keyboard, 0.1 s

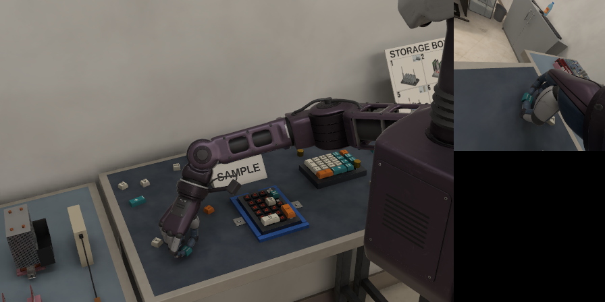R -116 748 834, -1 100 -3, -55 -3 -83, 6, tips 15 25 91, 15 51 92, 5 37 58, -8 33 52, -18 33 48. Base. Camera 758, -2 52 85, 100 4 0

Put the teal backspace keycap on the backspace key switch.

> d9 r2 w11 e2 x6
